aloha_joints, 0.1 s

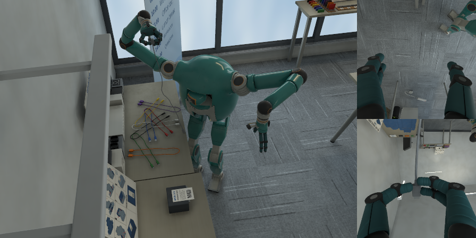R joints 74 116 25 114 126 -65 -62, 295 -199 1453, 77 61 -20, -62 78 0, 9, tips 0 -15 130, 12 8 130, -12 14 131. L joints 83 122 -60 126 -68 82 -122, 332 422 995, 1 1 -100, -86 -51 -1, 126, tips 0 75 145, 12 -74 147, -12 -74 147. Torso joints 431. Base. Camera 1586 554 2312, -65 -32 -69, -40 92 -5
[1.446, 2.126, -1.043, 2.199, -1.193, 1.432, -2.121, 1.00, 0.000, 0.075, 0.145, 0.012, -0.074, 0.147, -0.012, -0.074, 0.147, 1.284, 2.022, 0.435, 1.984, 2.204, -1.140, -1.074, 0.07, 0.000, -0.015, 0.130, 0.012, 0.008, 0.130, -0.012, 0.014, 0.131, 0.431, 0.000, 0.000, 0.000]

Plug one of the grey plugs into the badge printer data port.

[1.446, 2.124, -1.042, 2.198, -1.193, 1.432, -2.120, 1.00, 0.000, 0.075, 0.145, 0.012, -0.074, 0.147, -0.012, -0.074, 0.147, 1.266, 1.962, 0.431, 2.110, 2.187, -1.044, -1.025, 0.00, 0.000, -0.007, 0.125, 0.012, 0.002, 0.127, -0.012, 0.005, 0.127, 0.431, 0.000, 0.000, 0.000]
